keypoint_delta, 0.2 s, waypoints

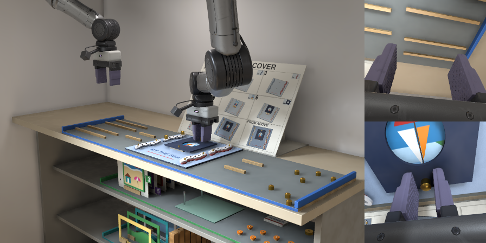R 63 378 1424, 0 100 0, -70 0 71, 22. L -257 217 1573, 0 100 0, -70 0 71, 67. Base. Camera 415, 0 22 97, 100 0 0

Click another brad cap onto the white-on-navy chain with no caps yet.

R502491499500500500500500500 L500500500 B500500500
